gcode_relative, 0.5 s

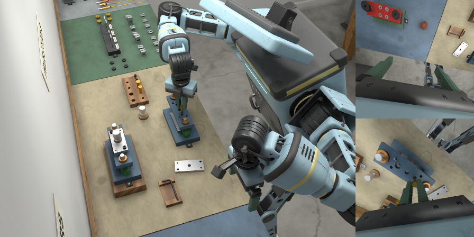R 379 -126 1031, 1 0 -100, -76 65 -1, 13. L 376 398 1204, 0 0 -100, 0 -100 0, 110. Base. Camera 679 897 2060, -18 -67 -72, -95 30 -4

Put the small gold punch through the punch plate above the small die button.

T1 G91 G1 X0.1 Y0.1 Z-7.1 A0.0 B0.0 C0.0 S0.0
